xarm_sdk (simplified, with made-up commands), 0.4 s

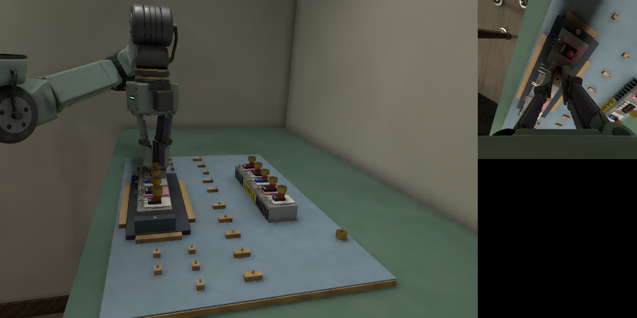R 471 -175 89, 0 0 -100, 99 12 0, 15. Base. Camera 214 -783 292, 58 76 -29, 80 -60 5
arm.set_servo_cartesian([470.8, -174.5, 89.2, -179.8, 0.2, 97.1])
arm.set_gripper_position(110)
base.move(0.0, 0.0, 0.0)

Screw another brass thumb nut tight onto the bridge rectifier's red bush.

arm.set_servo_cartesian([471.8, -174.3, 88.2, -179.7, -0.3, 98.0])
arm.set_gripper_position(219)
base.move(-0.2, 0.1, 0.0)
